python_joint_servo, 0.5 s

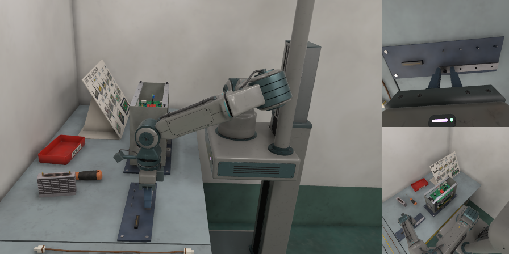R joints 84 -70 111 110 76 64 -7, 380 357 28, 1 0 -100, 0 -100 0, 22. Torso joints 504. Base. Camera 320 1250 639, -6 -92 -38, -100 4 6
arm.servo_j([1.464, -1.217, 1.931, 1.928, 1.335, 1.120, -0.129])
arm.gripper.move(0.022)
torso.move(0.504)
base.move(0.000, 0.000, 0.000)

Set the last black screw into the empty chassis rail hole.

arm.servo_j([1.463, -1.216, 1.930, 1.926, 1.332, 1.121, -0.127])
arm.gripper.move(0.016)
